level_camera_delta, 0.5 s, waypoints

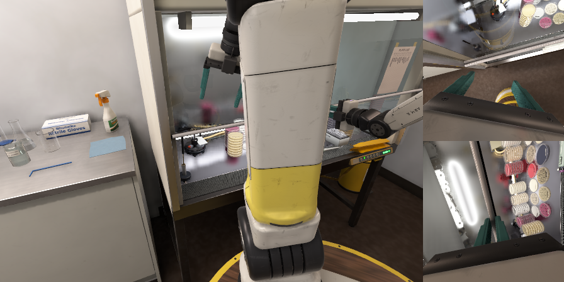R 458 338 887, -36 13 92, 5 99 -13, 13. L 20 199 633, -22 94 25, 97 25 -7, 93. Camera 671, -1 48 88, 100 2 0

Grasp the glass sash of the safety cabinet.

R500372502504500501487 L508574515527473516492
